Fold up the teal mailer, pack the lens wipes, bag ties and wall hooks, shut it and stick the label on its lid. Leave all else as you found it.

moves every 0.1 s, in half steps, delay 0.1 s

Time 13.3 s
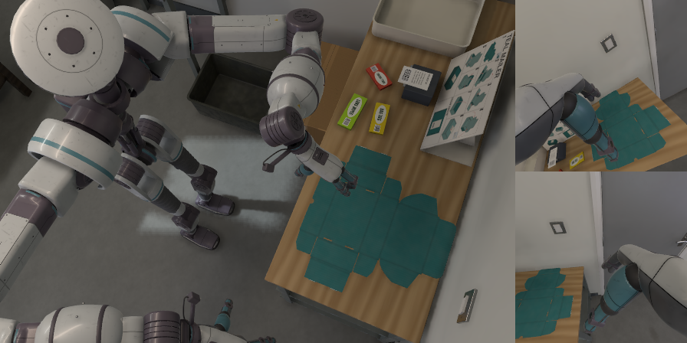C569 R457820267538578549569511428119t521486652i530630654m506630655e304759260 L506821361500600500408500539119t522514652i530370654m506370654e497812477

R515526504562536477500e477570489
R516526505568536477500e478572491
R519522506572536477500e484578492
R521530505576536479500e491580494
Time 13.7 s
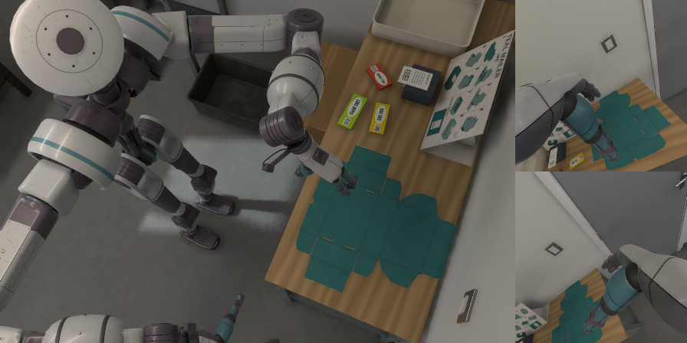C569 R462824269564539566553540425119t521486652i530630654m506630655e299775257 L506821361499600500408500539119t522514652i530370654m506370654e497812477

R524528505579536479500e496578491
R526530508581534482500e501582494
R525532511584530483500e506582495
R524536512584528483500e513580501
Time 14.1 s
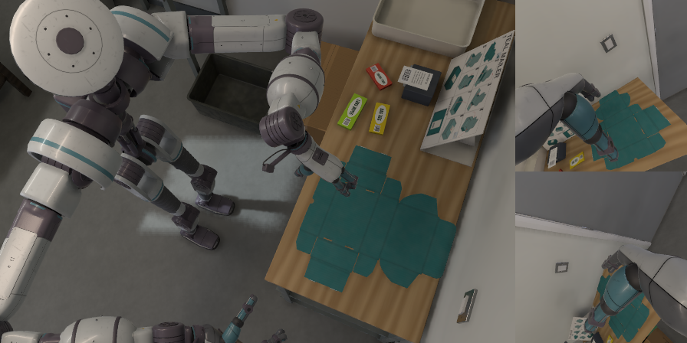C569 R468828270582489556545574449119t521486652i530630654m506630655e300794256 L506821361500600500408500539119t522514652i530370654m506370654e497811477

R526540515585526484500e519578499 Le502504499
R529536519587522486500e526576501
R529540523585520487500e530576503
R529552529583516488500e537572503
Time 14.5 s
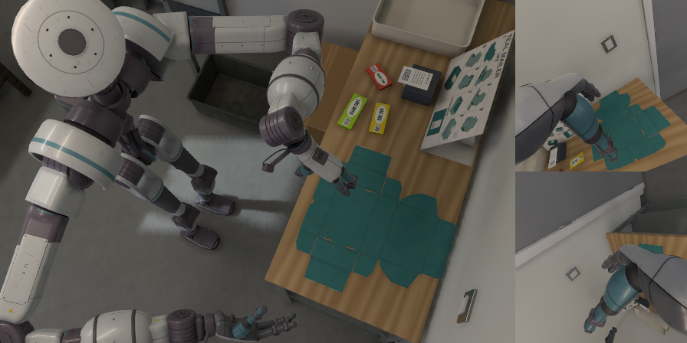C569 R474836273586454521548588496119t521486652i530630654m506630654e305812256 L506821361499600500408499539119t522514652i530370654m506370654e497812477

R530542535581514488500e540566503
R530554540581510492500e544564505
R531550542577508493500e544558505
R530540545570506493500e545552507
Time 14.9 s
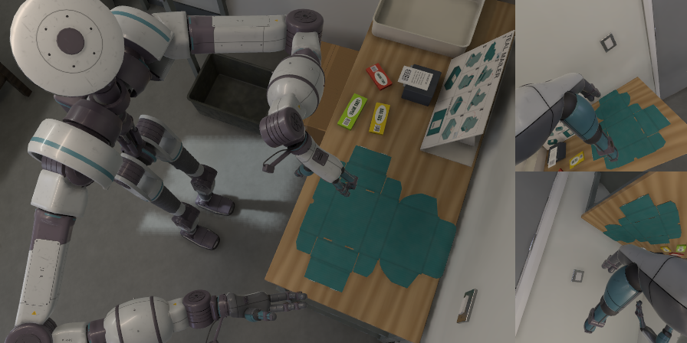C569 R481845279582446482556571542119t521486652i530630654m506630654e314826257 L506820361500600500408500539119t522514652i530370654m506370654e497811477

R528546551566504496500e548548507
R526538553562504494500e546542506
R525534551556502496500e545536507
R521536549550500498500e540534508
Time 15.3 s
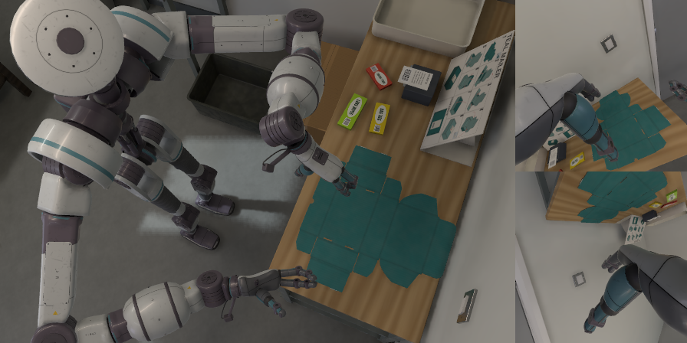C569 R487855290579458456560542568119t521486652i530630654m506630654e324836259 L506821361499600500408499539119t522514652i530370654m506370654e497812477

R519526546545500497500e538526507
R518526544540500498500e535522507
R516520538533498498500e532518506
R511516532528498497500e525514504
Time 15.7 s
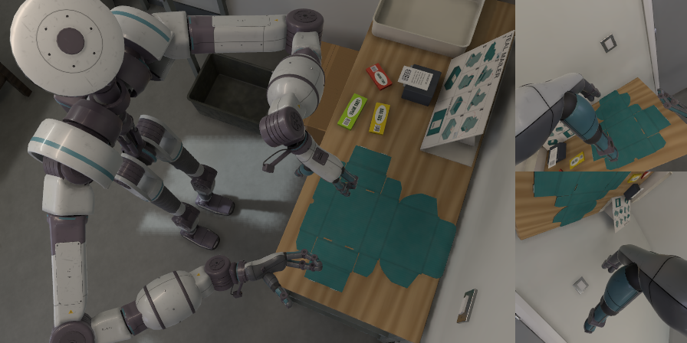C569 R491861298579471446560518578119t521486652i530630654m506630654e332841260 L506821361500600500408500539119t522514652i530370654m506370654e497811477

R507516527522500499500e520512503
R507508520514500499500e515508504
R504502512509498498500e507504502 L500498500
hold
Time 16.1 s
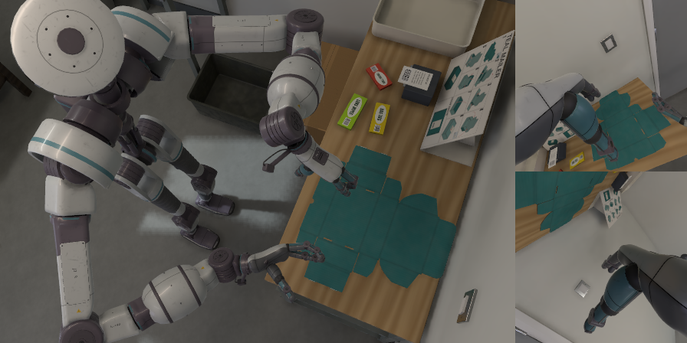C569 R492863303579477443560507580119t521486652i530630654m506630654e336843261 L506821361500600500408500539119t522514652i530370654m506370654e497812477

R498504501501500502500
hold
hold
R500500500
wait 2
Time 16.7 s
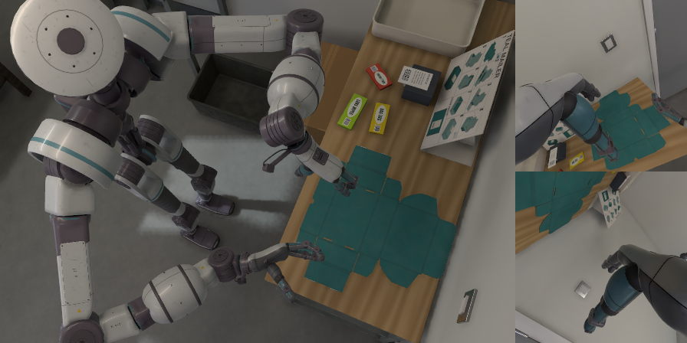C569 R492864303579478443560507580119t521486652i530630654m506630654e336843261 L506821361500600500408500539119t522514652i530370654m506370654e497812477

R501498502
hold
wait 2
R502502499
R504502495503502500500
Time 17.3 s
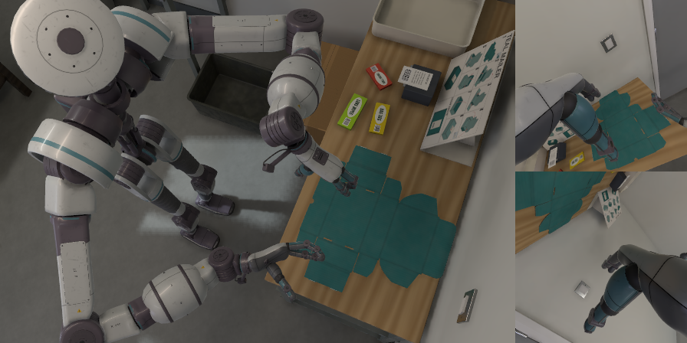C569 R492863303579478443560507580119t521486652i530630654m506630654e336843261 L506821361500600500408500539119t522514652i530370654m506370654e497812477

R507502490506504501500
R513504483511506502500
R518508477514510502500
R523510471518514504500
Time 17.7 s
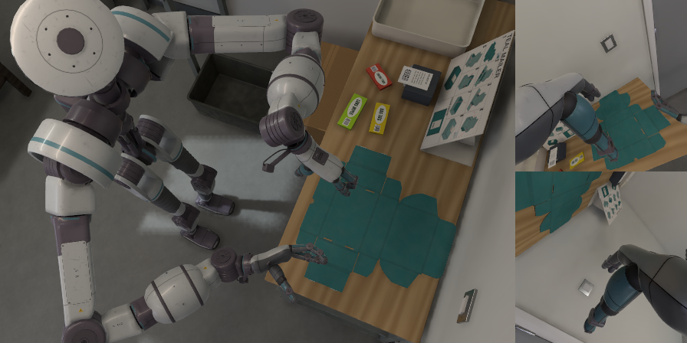C569 R495865299576483437564502577119t521486652i530630654m506630654e338845262 L506821361500600500408500539119t522514652i530370654m506370654e497812477

R525512467522516503500e527506503
R527516463526516505500
R530522460528518507500
R532524459532522509500
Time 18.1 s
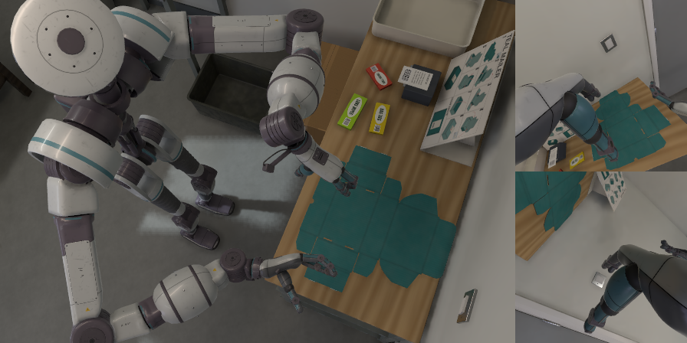C569 R501869290568499427573491568119t521486652i530630654m506630654e344847263 L506821361500600500408500539119t522514652i530370654m506370654e497812477

R530530460534524510500
R532532462537524510500e543508508
R531538467539526513500e547506510
R529540471541526515500e548508512
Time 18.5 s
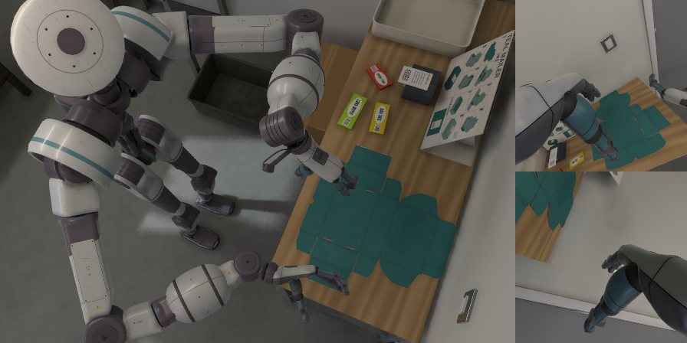C569 R507877282553525419585481549119t521486652i530630654m506630654e353849265 L506821361500600500408500539119t522514652i530370654m506370654e497812477

R526544478543526515500e549508513
R523548488545526517500e551508515
R522542496545526517500e552506516
R519540506544524520500e552504516
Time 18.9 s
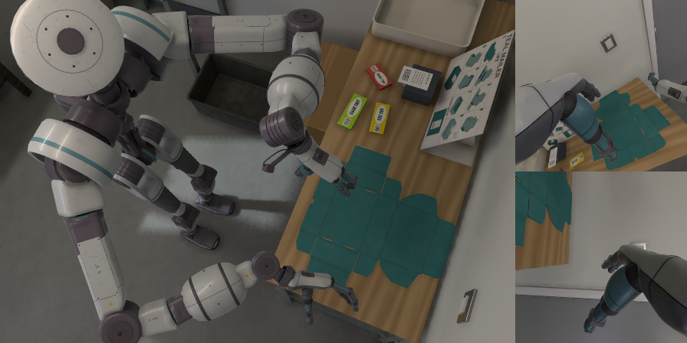C569 R512889278532557424595479524119t521486652i530630654m506630654e364851269 L506821361500600500408500539119t522514652i530370654m506370654e497811477

R518538514544524520500e553502515
R515532521544522520500e551498515
R513524528544520520500e548496514
R510518534544520520500e548496514
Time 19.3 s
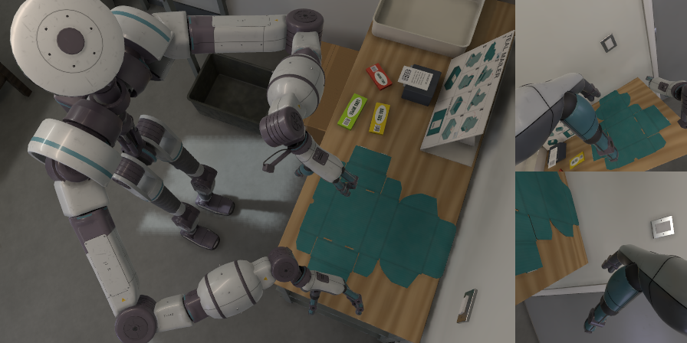C569 R514897283510582444599490503119t521486652i530630654m506630654e375851272 L506821361500600500408500539119t522514652i530370654m506370654e497812477

R508512538543518521500e546496516
R508504541540516520500e543494515
R508496544537514517500e541490515
R506496545535512517500e537492513
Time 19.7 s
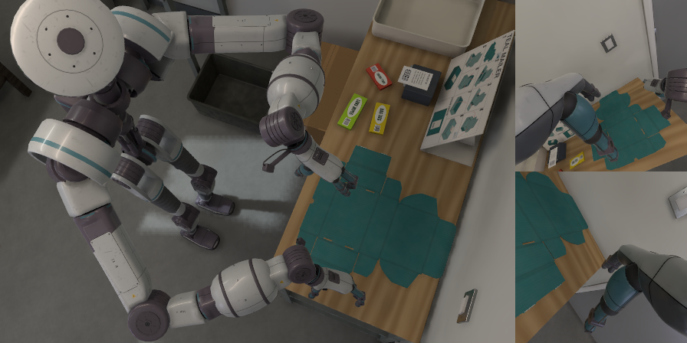C569 R515899294491595471599506490119t521486652i530630654m506630654e384850276 L506821361500600500408500539119t522514652i530370654m506370654e497812477

R505490544532510516500e534492512
R504488542528508514500e531494512
R504484536525506511500e524492509
R504486532523504511500e522494509
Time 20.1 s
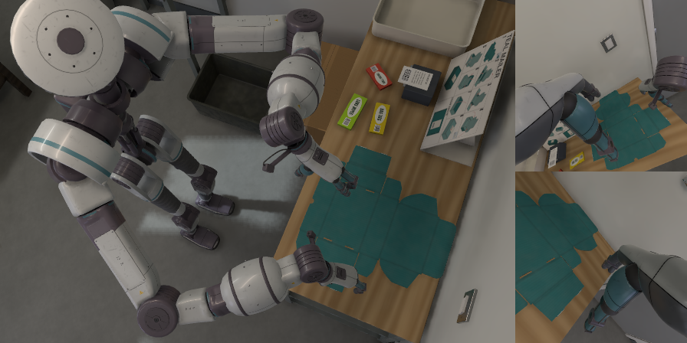C569 R515897304480598493597519486119t521486652i530630654m506630654e391848278 L506821361500600500408500539119t522514652i530370654m506370654e497812477

R502486526517502510500e518496507
R500490520512502506500e514496505
R499494513508502504500
R502494506
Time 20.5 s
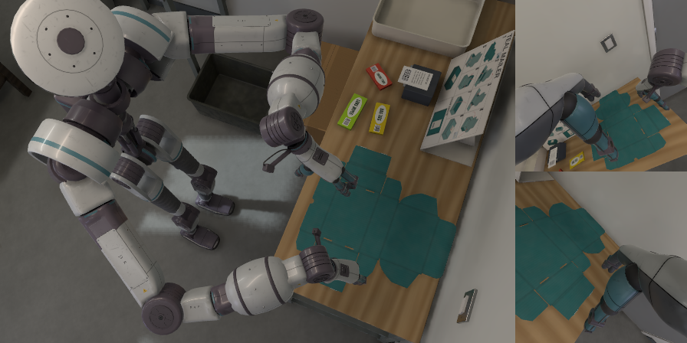C569 R515895309475597503596525487119t521486652i530630654m506630654e394847279 L506821361500600500408500539119t522514652i530370654m506370654e497812477

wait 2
R500500500
hold
Lt500501500i500498500
Lt500508497i500491496m500495498
Lt500518491i500482490m500489493
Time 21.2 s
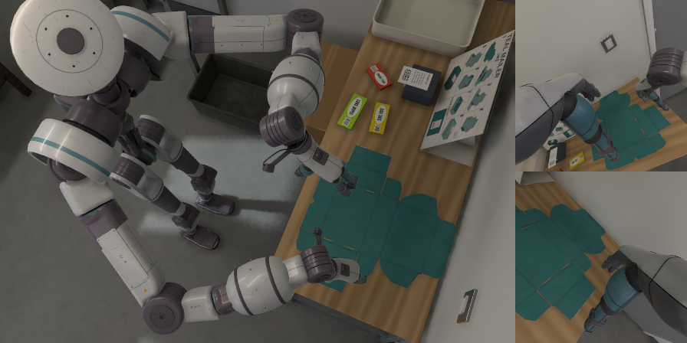C569 R515895309474597503596526487119t521486652i530630654m506630654e394847280 L506821361500600500408500539119t522514652i530370653m506370654e497812477

Lt500526483i500476483m500478485
Lt500524481i500476481m500476482
Lt498514487i500485485m500485487
Lt500506493i500492491m500491491
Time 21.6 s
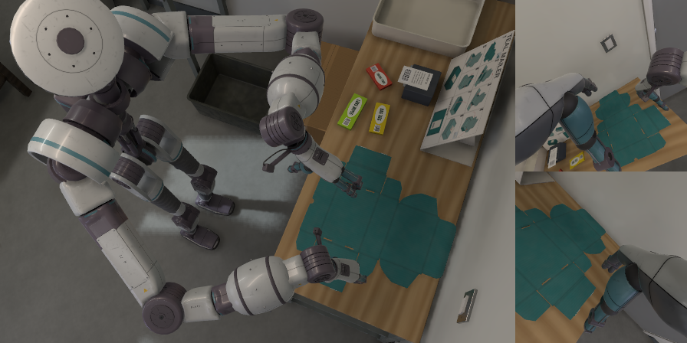C569 R515895309474597503596526487119t521486652i530630654m506630654e394847280 L506821361500600500408500539119t522541635i530346637m506346638e497812477

Lt500502497i500497496m500495495
hold
Rt504502501i500502499
Rt538525503i501512495m500509499
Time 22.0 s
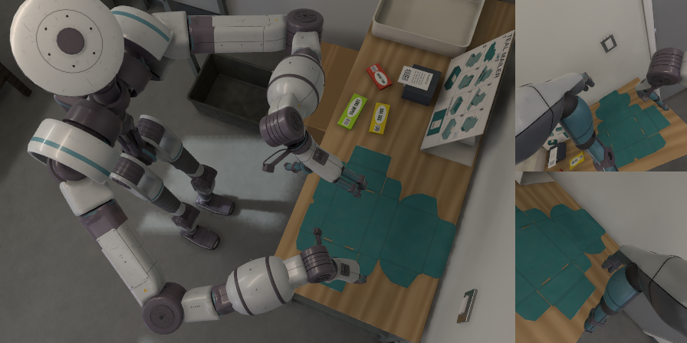C569 R515895309474597503596526487119t521486652i530630654m506630654e394847280 L506821361500600500408500539119t521545630i530341631m506340632e497812477

Rt569562489i504530484m500522495
Rt570596464i506538474m500540487
Rt528610444i507535471m501547476
Rt486588448i504521480m501532481
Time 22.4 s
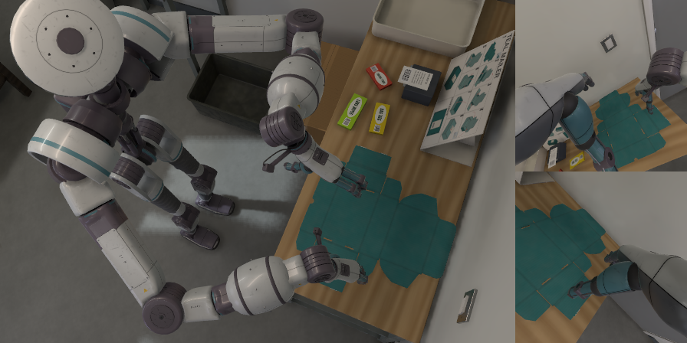C569 R515895309474597503596526487083t598558634i534661636m506661647e394847280 L506821361500600500408500539119t521545630i530341631m506340632e497812477

Ri502511488m501515487
Rt479520489m500508492
Rt490506497i501504495
R497504500500498500500t496502500m500504496 L509514508501500502500t500496502i500503503m500503503
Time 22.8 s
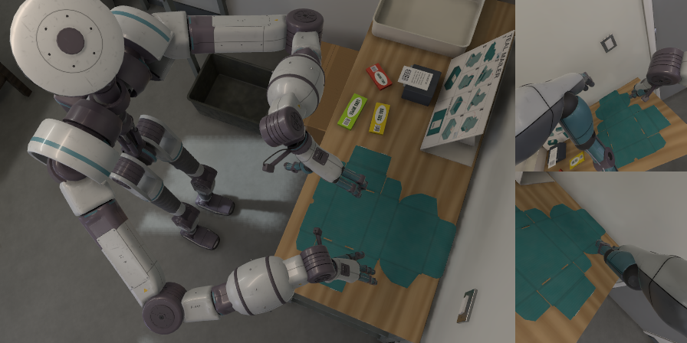C569 R515895309474597503596526487033t575627592i537673625m507688628e394847280 L506821361500600500408500539119t521545630i530341631m506340632e497812477

R492510499500496500500t499501500 L531544525502502506500t500493506i500507507m500507507
R489516498500494500500 L547570540504502509500t500490509i500510509m500510509
R489518498500494500500 L554576547504502509500t500489510i500511510m500511510
R489516498500494500500t499500500 L553574545503500508500t500489509i500512509m500511509
